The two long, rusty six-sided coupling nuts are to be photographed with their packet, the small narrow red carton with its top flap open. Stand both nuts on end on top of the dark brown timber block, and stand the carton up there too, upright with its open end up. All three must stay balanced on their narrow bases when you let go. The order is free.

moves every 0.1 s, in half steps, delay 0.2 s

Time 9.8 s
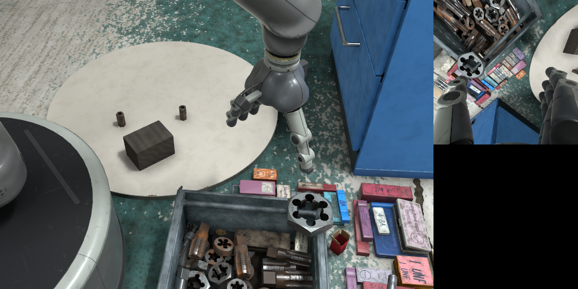C546 R529662405500600500438500579152t500408676i530590678m500590678r470590678e455534377

hold
Ri500503499r500503499
Ri500513494r500513494
Ri500520490r500520490
Ri500528482r500528482
Ri500522485r500522485
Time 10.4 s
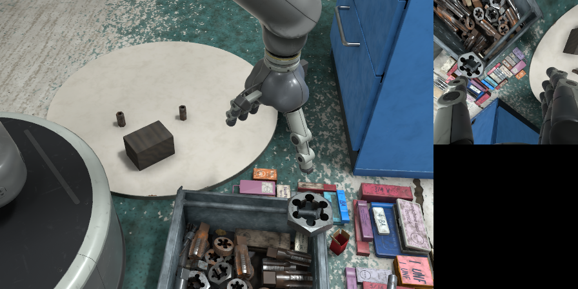C546 R529662405500600500438500579152t500408676i530597675m500590678r470597675e455534377

Ri500515489r500515489
Ri500508494r500508494
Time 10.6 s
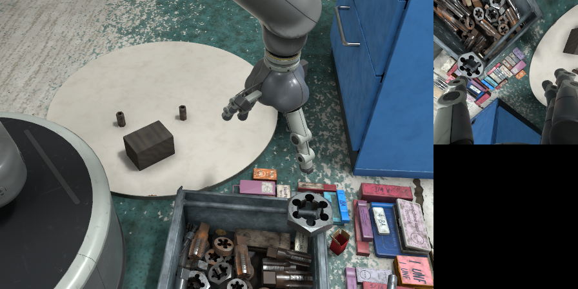C546 R529662405500600500438500579152t500407676i530617663m500590678r470617663e455534377

hold
Rt500501500m500499500
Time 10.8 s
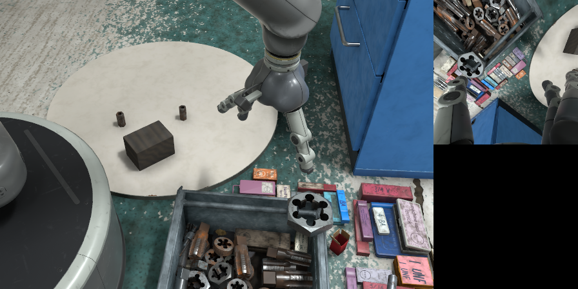C546 R529662405500600500438500579152t500407676i530624658m500590678r470624658e455534377

R493494512500506500500t500509500m500491500
R481484529500518500500t500512500m500488500
R470480549502526499500t500511500m500489500
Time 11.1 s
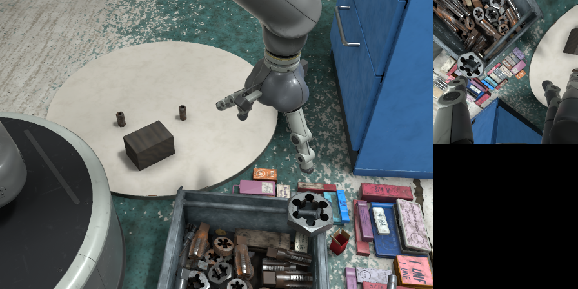C546 R529662406500600500439500579152t500408676i530625657m500589678r470625657e454534378

R460486563502532499500t500509499m500490499
R460492566502536499500t500508499m500489499
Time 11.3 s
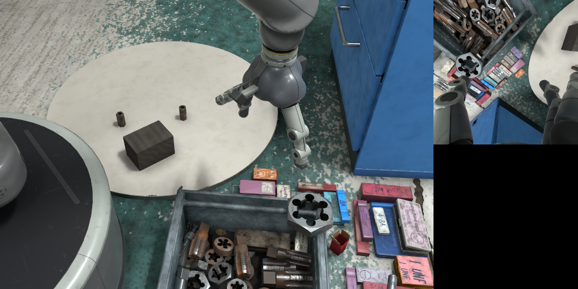C546 R527660410500600500446500584140t500417677i530625657m500580679r470625657e451532380

R460496563503536501500t500507500m500489500
R461496560503536501500t500507500m500488500
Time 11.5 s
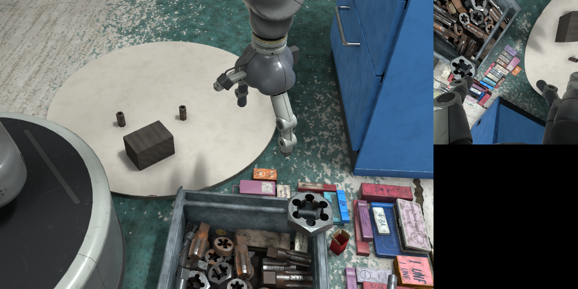C546 R522658418501600501458499591129t500421676i530625657m500574678r470625657e449530384

R462498559502536499500t500507500m500488500
R465500555502536499500t500508500m500488500
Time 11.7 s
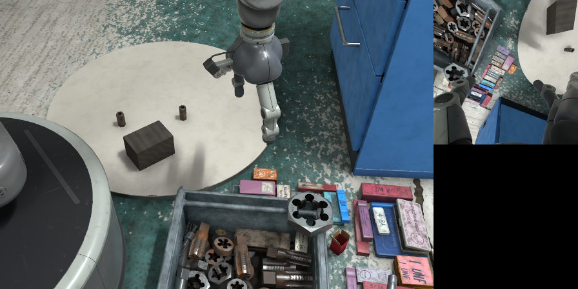C546 R518658425501600502471498596119t500425676i530625657m500567678r470625657e446529388

R466500554503536501500t500508500m500488500
R468502550503536501500t500508500m500488500
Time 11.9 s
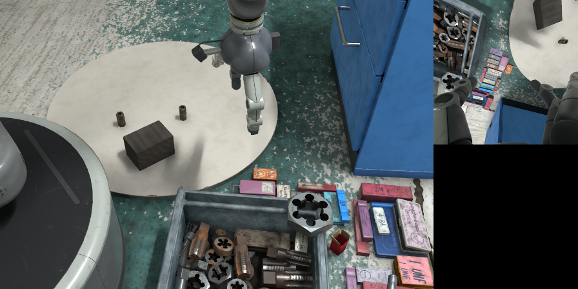C546 R514658431502600502485498599107t500429676i530625657m500560678r470625657e444529391

R467502551502536499500t500509500m500488500
R467502551502536499500t500509500m500488500
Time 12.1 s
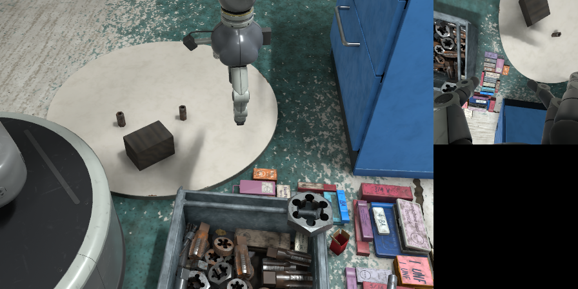C546 R510658437502600503500497600096t500433676i530625657m500553678r470625657e442528394

R470504552503536501500t500510500m500488500
R470506549503536501500t500510500m500488500
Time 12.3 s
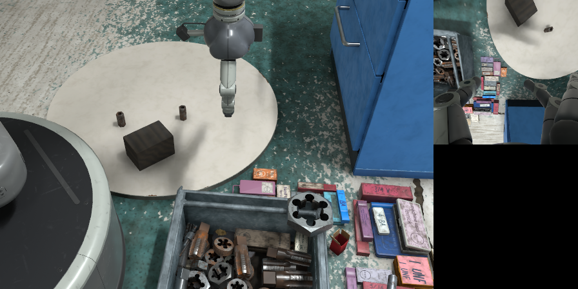C546 R507658443503600503514497599085t500438676i530625657m500546678r470625657e440528398

R468504550502536499500t500510500m500490500
R468504550502536499500t500511500m500495500
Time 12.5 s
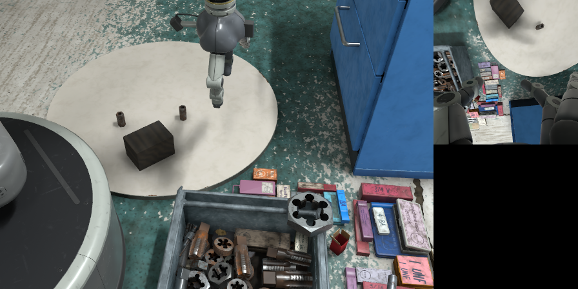C546 R503659450503600503532496595069t500445676i530625657m500537678r470625657e438528401

R470506549503536498500t500511500m500497500
R468508550503536498500t500512500
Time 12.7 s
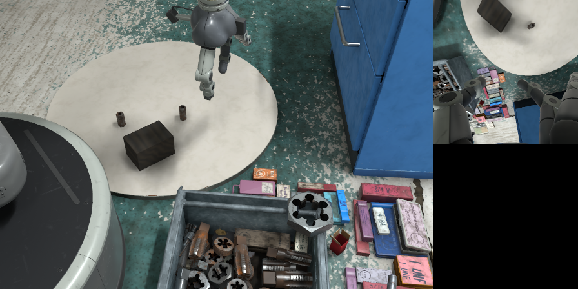C546 R500659454504600503542496591061t500449676i530625657m500533678r470625657e436529405

R467508551502536499500t500512500
R468510550503536501500t500501499m500498499
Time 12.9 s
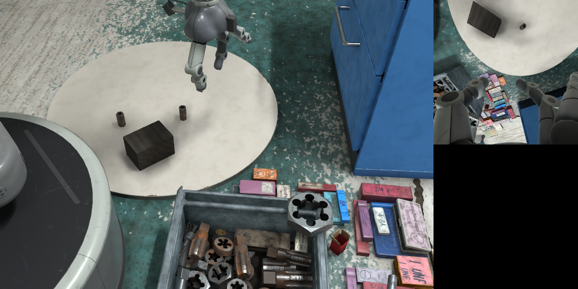C546 R496660461506600503558494582052t500456676i530625657m500531678r470625657e434529408

R468512553503536501500t500507498i500498502m500487497r500498502
R466514554502536499500t500505499i500499500m500499500r500499500
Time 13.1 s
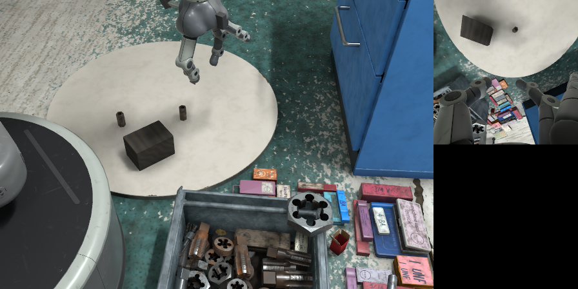C546 R493661467506600503569493572046t500462676i530625657m500531678r470625657e432530412

R465514555502536499500t500507499i500499501m500494499r500499501
R466518554502536499500t500513498i500496503m500488497r500496503
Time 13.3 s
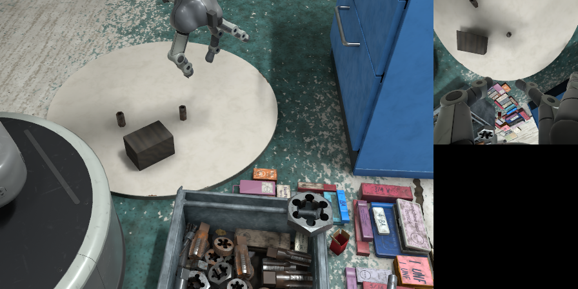C546 R489663473507600503578493562037t500464675i530624658m500524676r470624658e430532417

R464522558503536498500t500502501i500504496m500505501r500504496
R462530559503536498500i500503497r500503497
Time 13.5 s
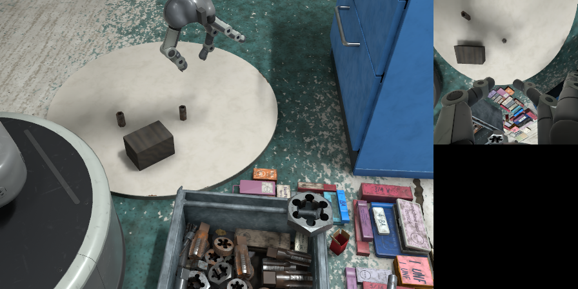C546 R486664478507600502585493553036t500466675i530622660m500525677r470622660e428534422

R464538558502534499500
R472546548503530501500m500505501
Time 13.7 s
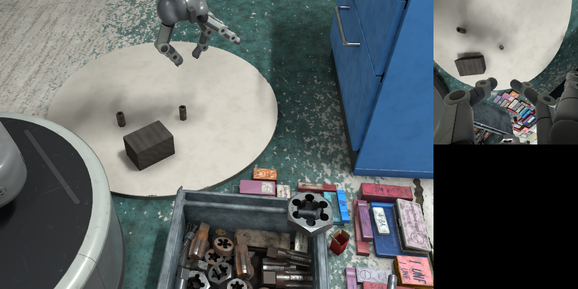C546 R482667484508600502591492540028t500471675i530622659m500522676r470622659e425536427

R481546529502522499500
R490534514502514499500t500499500
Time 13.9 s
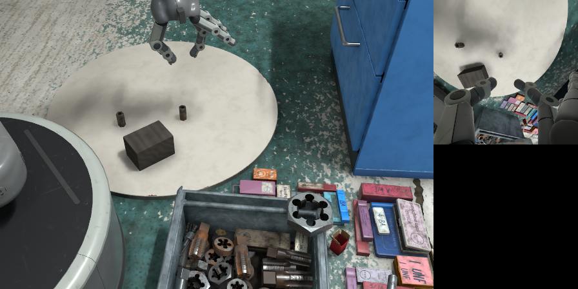C546 R478672491508600501596492528038t500468676i530624657m500530678r470624657e424541433

R496514505
hold
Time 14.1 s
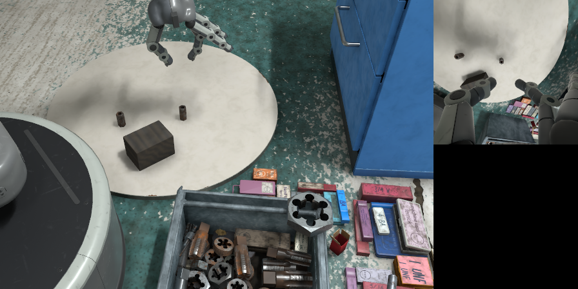C546 R477677493509600501598491520039t500468676i530624657m500530678r470624657e423543436

hold
hold
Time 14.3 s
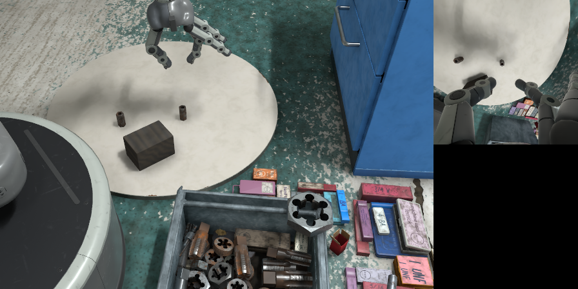C546 R477678494509600501598491519040t500468676i530624657m500530678r470624657e423543436

R502504499
R502514499e498514501
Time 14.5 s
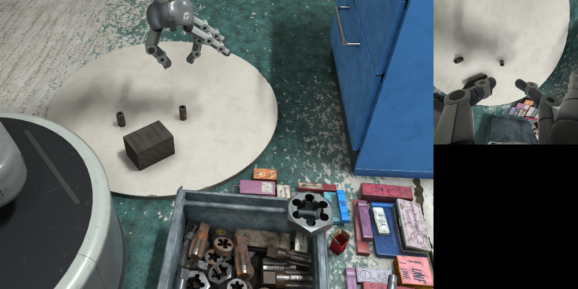C546 R477678494509600502598491519040t500467676i530624657m500530678r470624657e423543436

R500528500e497530499
R498542501e498542501
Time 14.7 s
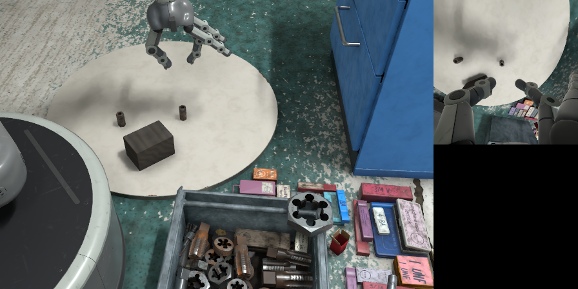C546 R477679493509600502598491519040t500467676i530624657m500530678r470624657e423544436

R500550500e502546503
R500546500e501542502
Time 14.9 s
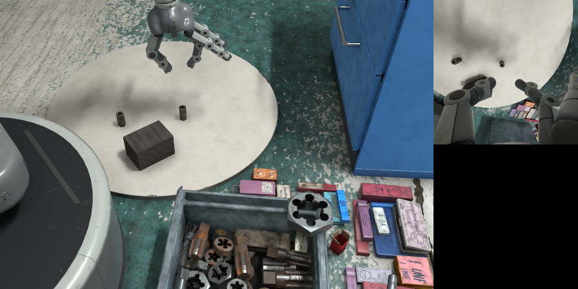C546 R477684494509600502598491519040t500467676i530624657m500530678r470624657e423549436

R500542500e501540502
R500536500e500536500
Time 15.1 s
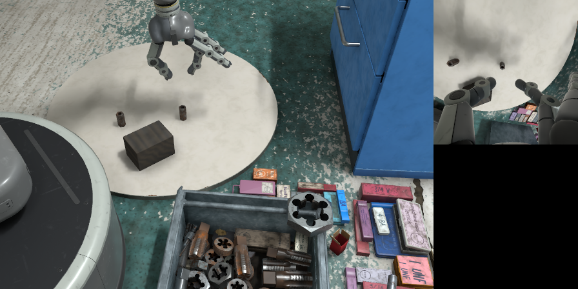C546 R477690494509600501598491519040t500467676i530624657m500530678r470624657e423554437

R500536500e499536498
R500538500e499538498
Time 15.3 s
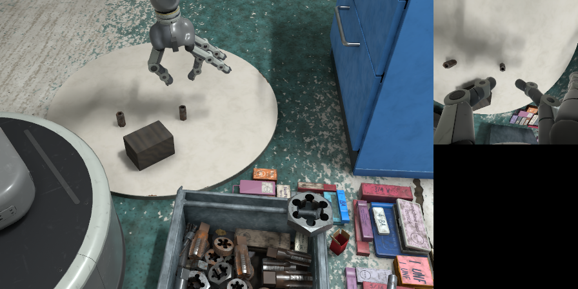C546 R477695494509600502598491519040t500467676i530624657m500530678r470624657e423558437

R500540500e500540500
R500538500e500538500
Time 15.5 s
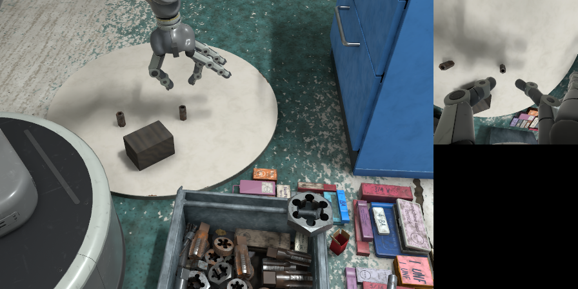C546 R477698494509600502598491519040t500467676i530624657m500530678r470624657e423563437

R500536500e499536498
R500532500e498534497
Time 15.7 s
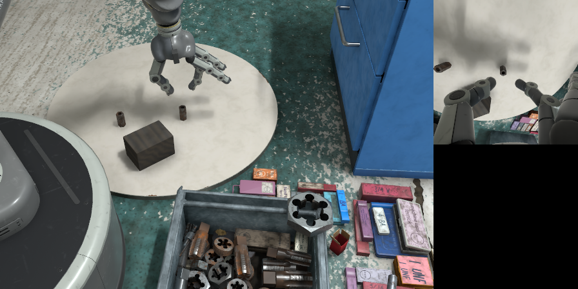C546 R477703494509600502598491519040t500467676i530624657m500530678r470624657e423567437

R500520500e497526495
hold
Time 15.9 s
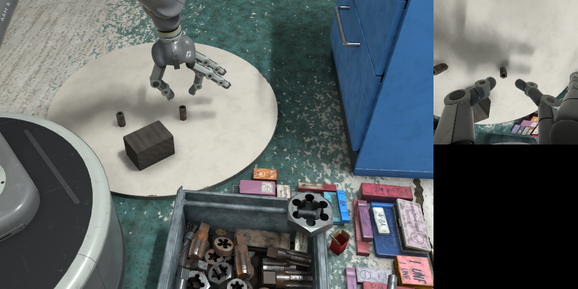C546 R477706494509600502598491519040t500467676i530624657m500530678r470624657e423571436

hold
hold
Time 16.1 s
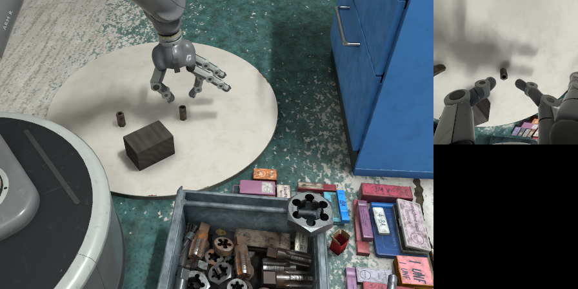C546 R477707494509600502598491519040t500467676i530624657m500530678r470624657e423573436

hold
hold
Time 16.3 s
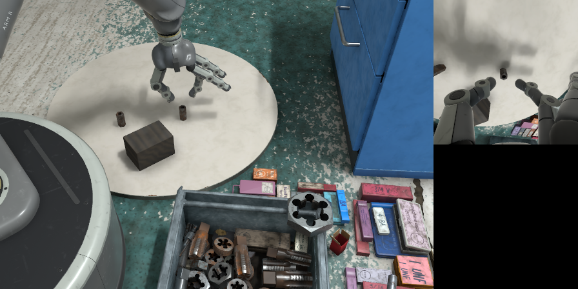C546 R477707494509600502598491519040t500467676i530624657m500530678r470624657e423573436

R499522496
R498542494
R498546494
